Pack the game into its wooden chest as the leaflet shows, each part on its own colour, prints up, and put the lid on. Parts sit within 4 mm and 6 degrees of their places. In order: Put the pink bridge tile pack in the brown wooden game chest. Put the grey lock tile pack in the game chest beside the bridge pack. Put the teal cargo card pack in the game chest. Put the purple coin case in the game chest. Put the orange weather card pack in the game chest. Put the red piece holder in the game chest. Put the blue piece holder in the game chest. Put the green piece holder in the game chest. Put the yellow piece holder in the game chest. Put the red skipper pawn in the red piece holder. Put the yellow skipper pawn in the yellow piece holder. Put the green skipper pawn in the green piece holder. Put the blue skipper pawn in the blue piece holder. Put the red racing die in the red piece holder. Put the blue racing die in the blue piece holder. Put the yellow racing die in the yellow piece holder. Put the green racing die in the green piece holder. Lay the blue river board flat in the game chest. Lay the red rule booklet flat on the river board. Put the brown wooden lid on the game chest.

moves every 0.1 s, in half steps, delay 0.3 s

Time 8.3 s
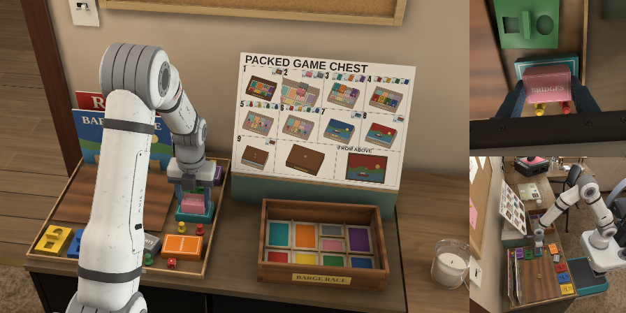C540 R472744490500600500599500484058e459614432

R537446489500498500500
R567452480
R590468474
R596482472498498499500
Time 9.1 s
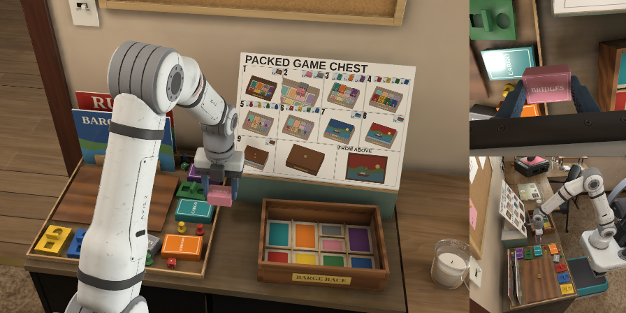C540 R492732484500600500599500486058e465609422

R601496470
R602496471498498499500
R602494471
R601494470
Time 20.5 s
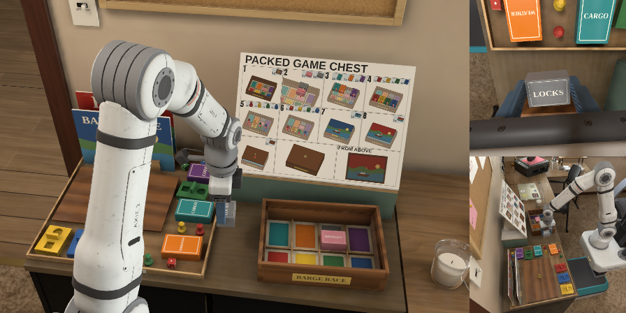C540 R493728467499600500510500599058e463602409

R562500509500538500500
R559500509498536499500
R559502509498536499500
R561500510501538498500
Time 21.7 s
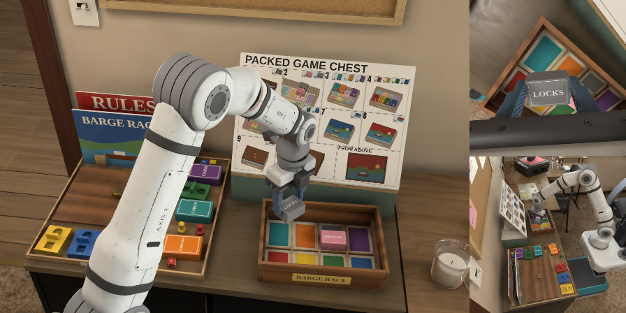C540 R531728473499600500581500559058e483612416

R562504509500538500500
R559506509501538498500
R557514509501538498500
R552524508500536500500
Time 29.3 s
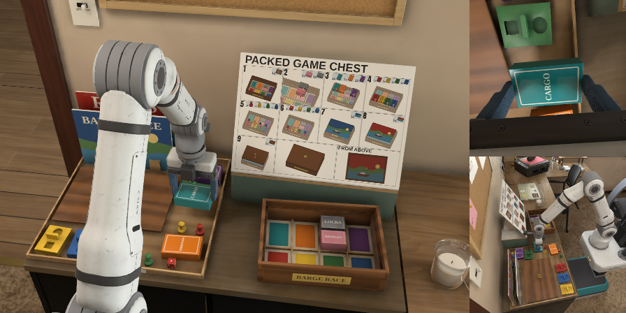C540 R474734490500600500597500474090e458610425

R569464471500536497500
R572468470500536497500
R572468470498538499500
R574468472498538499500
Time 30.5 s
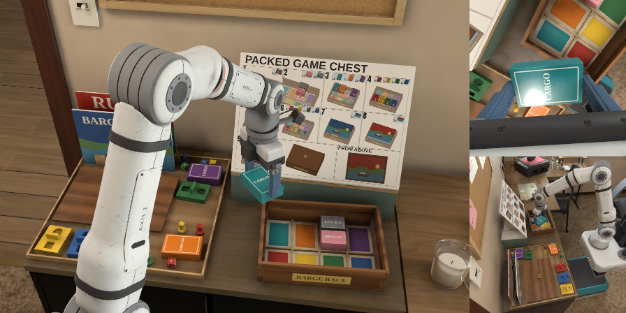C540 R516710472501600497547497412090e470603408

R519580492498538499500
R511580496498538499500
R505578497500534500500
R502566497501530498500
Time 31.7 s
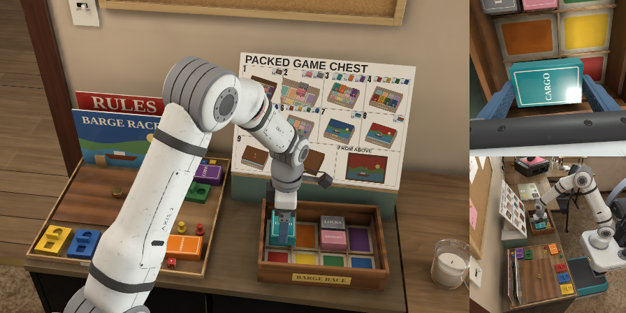C540 R527741467500600495490495401090e486615420

R486528517
R491528511
R499524502
R501520498
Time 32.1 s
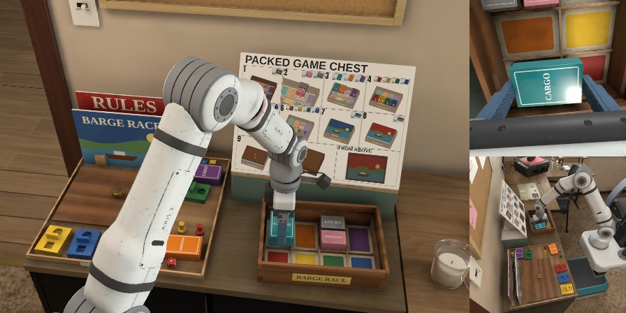C540 R526743468500600495490495401090e486616422

R500514500500500500510
R498508499500500500506
hold
hold
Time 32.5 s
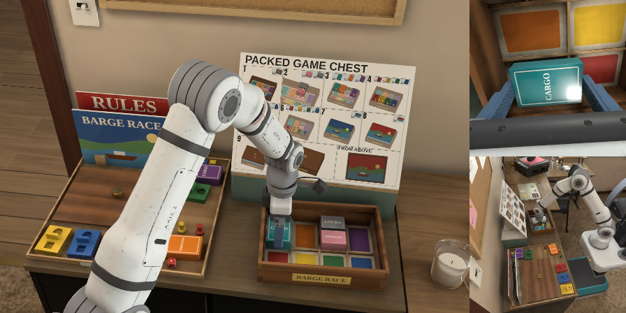C540 R525748470500600495490495401090e487619425

R500498500508500499500
R500496500524500499500
R498492499535500497500
R500490497541500497500
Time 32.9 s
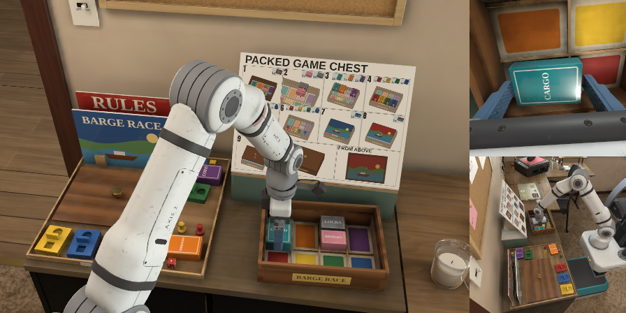C540 R525749469500600495490495401096e487619425

R500494497531500496500
R502496497
hold
R500500500502500501500
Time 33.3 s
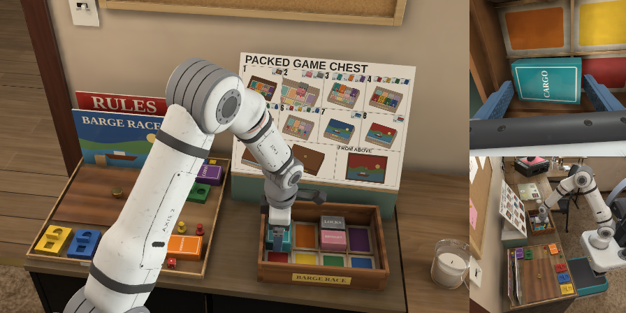C540 R525748470501598517490517402096e487615418

R500500500502500501461
hold
hold
hold
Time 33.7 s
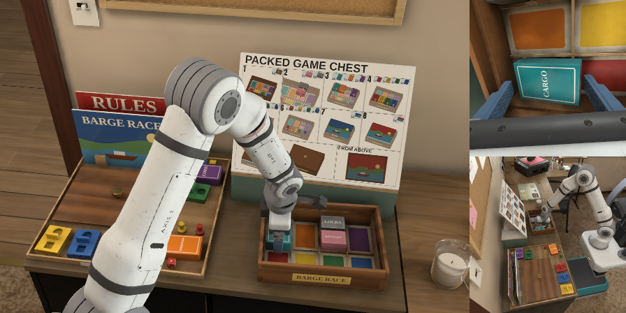C540 R525748469503597524491524403096e487614417

hold
hold
hold
hold
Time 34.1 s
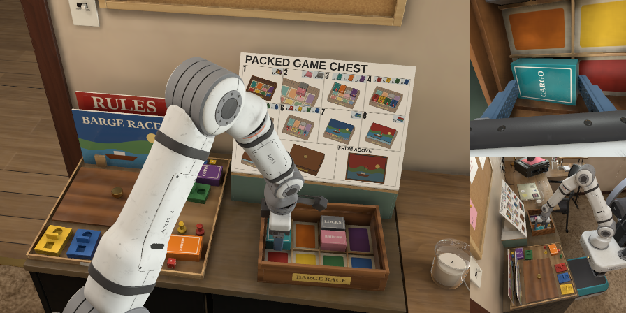C540 R525748469502597524490524403078e487614417

hold
hold
R497472495498496499500
R492446494498490499500
R478426503497478500500
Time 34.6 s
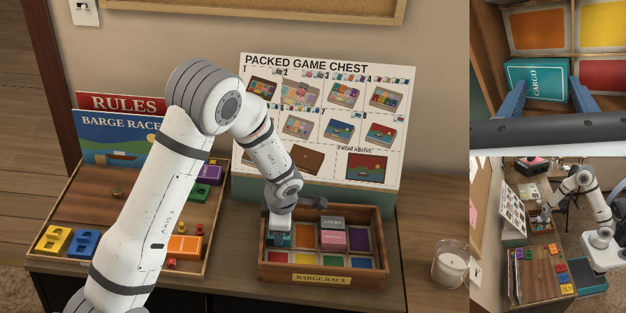C540 R525748469502597524490524403058e487614417

R462424519494468501500
R453428534493464499500
R445432543493464499540
R443436546494464501540
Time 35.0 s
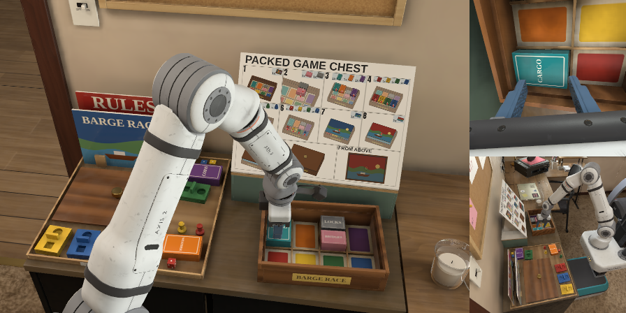C540 R523738469501597523498523403057e482609412

R441438548496462499540
R441440548496462499540
R442440551494464498536
R443440549494464498500
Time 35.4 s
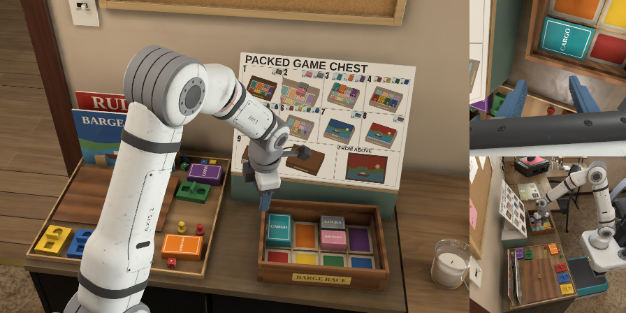C540 R512724477496598517524518405062e473605410

R443440549494462498500
R443440549496462499500
R443442552497464498500
R445442553495464496500
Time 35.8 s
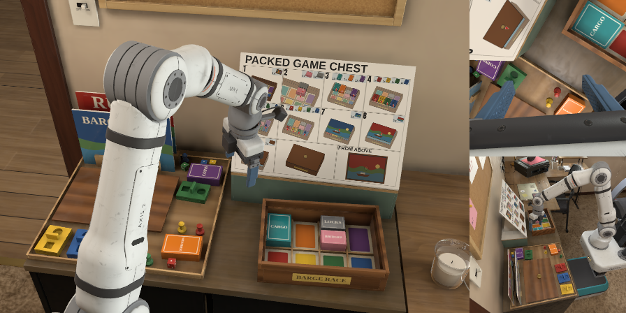C540 R500711488494599512549513414098e466603411

R447444557495464496500
R452448564497464498500
R460456570497464498500
R470474576497462495500
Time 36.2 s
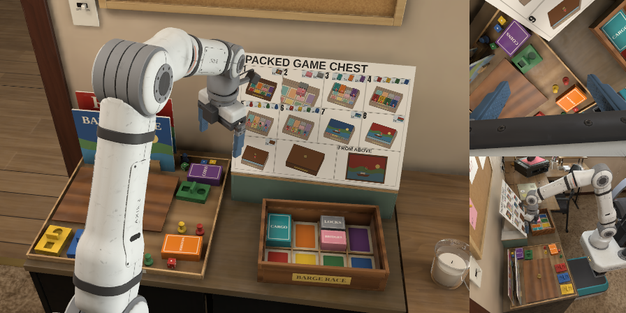C540 R488698499494600507571509430107e461604415

R478500579497462495500
R487540564498464496500
R495574542499464494500
R498592524499464494500
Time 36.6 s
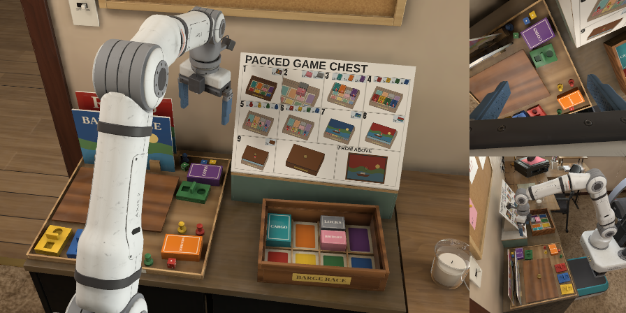C540 R480689513495600502587505451107e459609425

R498598516501468496500
R498604512500480497500
R499606507
R499606504
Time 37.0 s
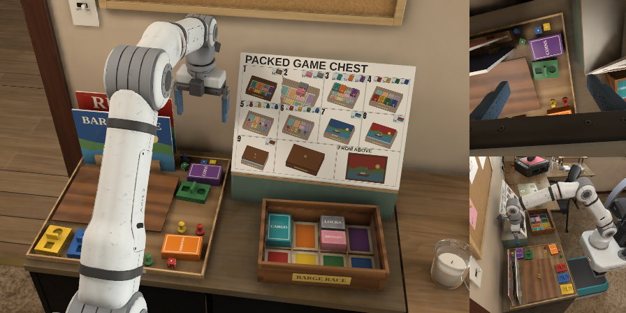C540 R478702524499600499597501476107e459618436

R500602503
R500586503
R500566500
R498536499
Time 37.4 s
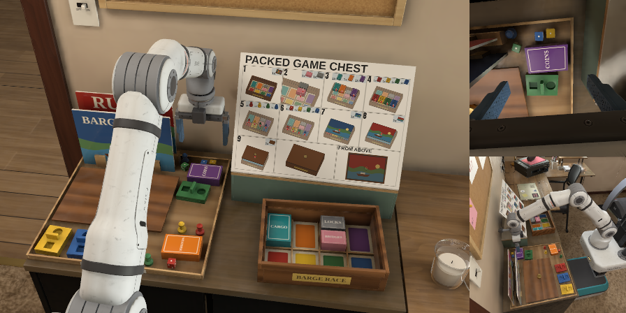C540 R478724526500600499599500485107e460625444

hold
R500500500
hold
R500502500
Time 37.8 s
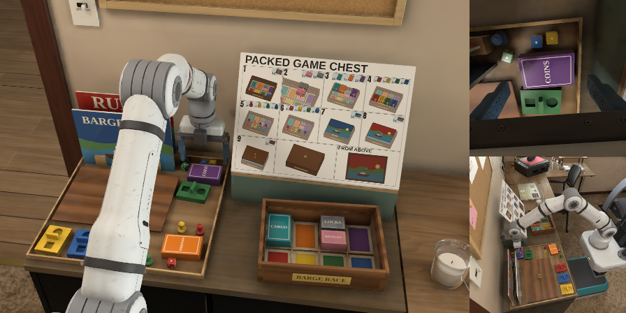C540 R478739526500600499599500485107e461631449

R500516500502500501500
R500532500
R502542501
R500542500501500498500
R500536500
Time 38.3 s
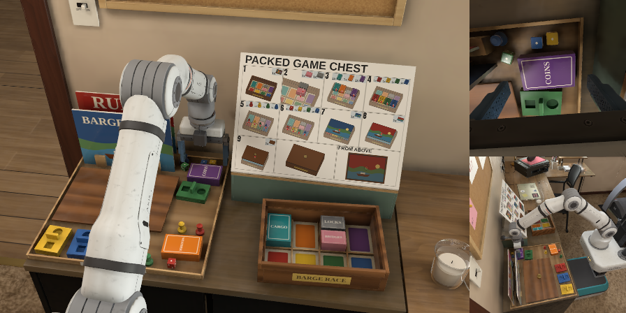C540 R478740526500600500599500485107e461632449

R500526500
hold
R500504500
hold
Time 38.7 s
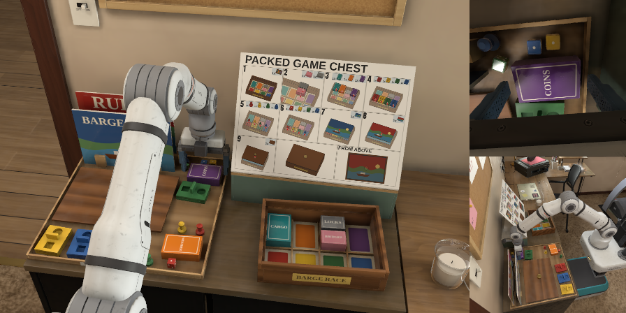C540 R478749526500600500599500485107e462635452

R500500500500500500460
R500498500500500500460
R500498500500500500460
R498498499500500500460
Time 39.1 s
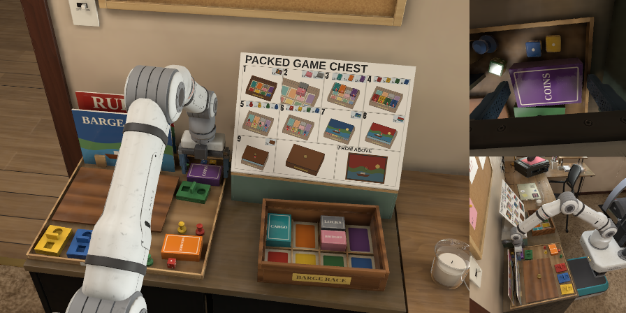C540 R478751526500600500599500485107e462636453

R500500500500500500460
R500500500500500500490
R501486498500500500490
R501464498500500500490
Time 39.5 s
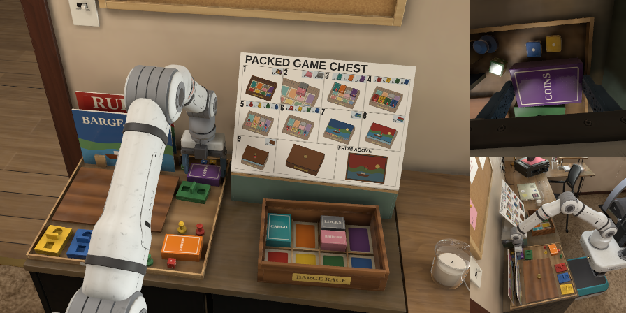C540 R478750526500600500599500485091e462636453

R501434498
R500410497
R501396493500506500500
R501392486500518500500
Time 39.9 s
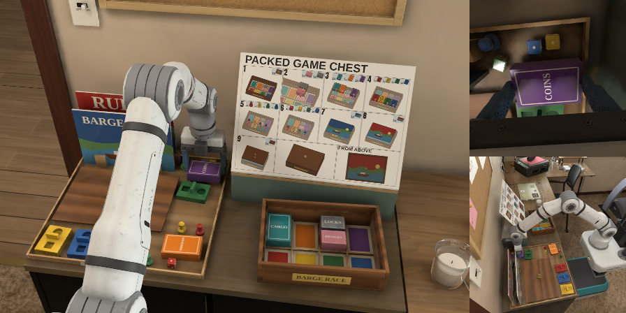C540 R478746526500600500599500485090e462635451

R504398470500528500500
R506408451500532500500
R509428428498532499500
R511458409498530499500
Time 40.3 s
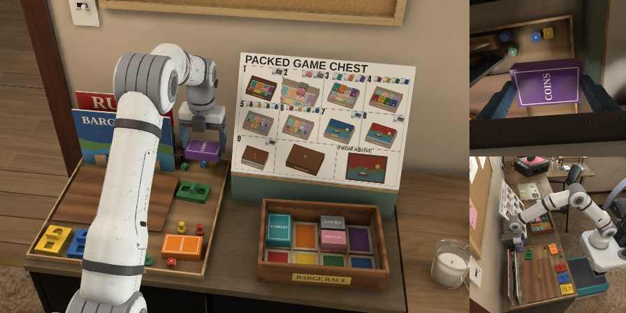C540 R478724524501600501597500476090e460625443

R513484398498530499500
R516498393497532500500
R524506396497532500500
R534512399498530499500
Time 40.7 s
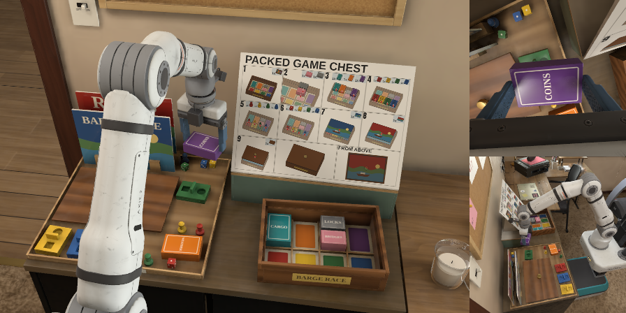C540 R480712508501600501589499455090e459612429

R551516410498530499500
R568518421498532499500
R584522439498532499500
R595524458498530499500
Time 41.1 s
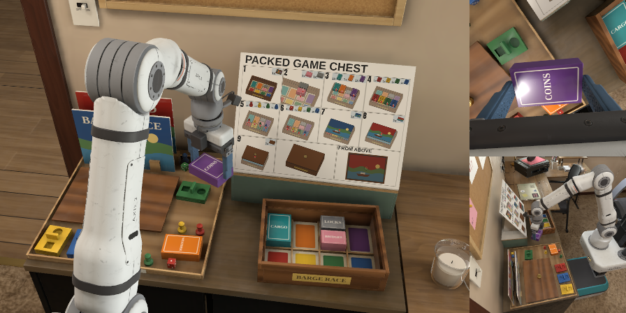C540 R485714486502600499577498436090e459604415

R599528472498530499500
R603528483498530499500
R604528485498532499500
R604526485498532499500
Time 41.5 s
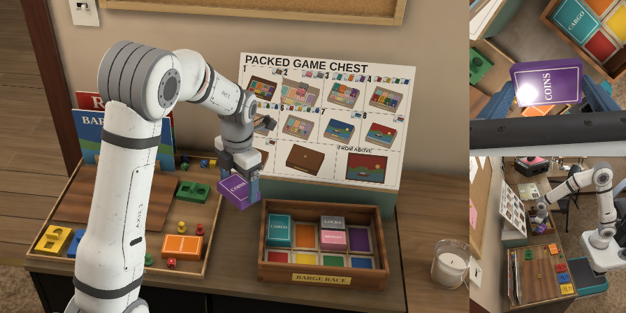C540 R503718474501600498560498420090e465603410

R604526485500530497500
R604526485500530497500
R604528485500532500500
R604528485500532500500
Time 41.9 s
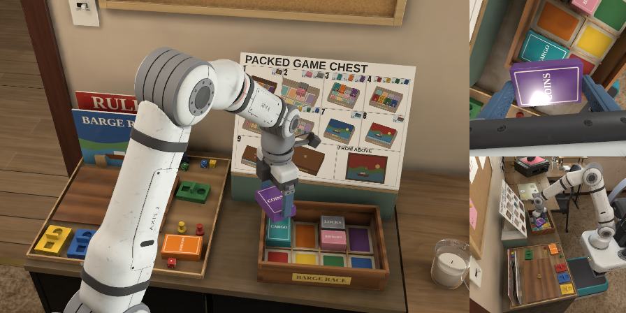C540 R525724470501600497540497408090e477608414

R604528485498530499500
R604526485498530499500
R601528486498530499500
R595532486500530497500
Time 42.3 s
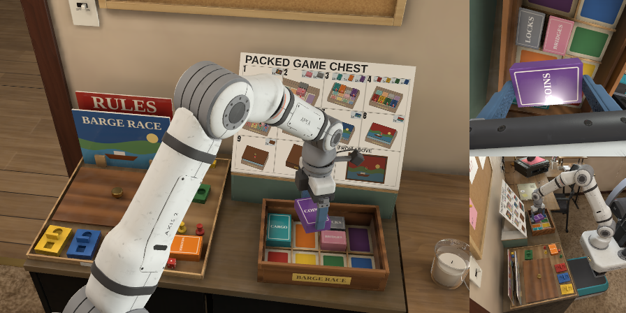C540 R547730467500600496518496402090e490615416

R576534489500524497500
R551532494500518500500
R525522497500510500500
R508510499
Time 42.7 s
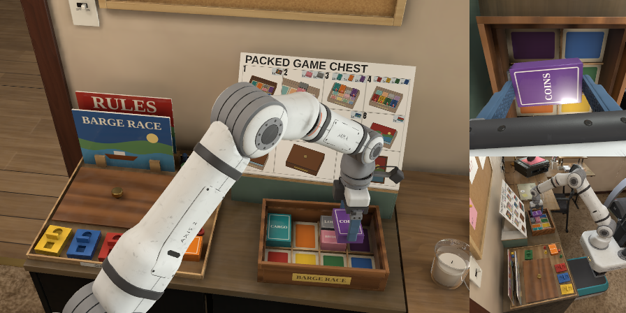C540 R567737463500600495497495400090e504626418

hold
hold
hold
R511512506500502500500
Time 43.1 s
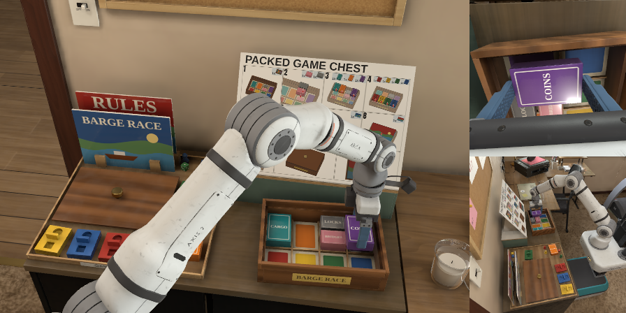C540 R572741463499600495490495401090e509632419

R520524513
R517530511
R506526505
R500522500
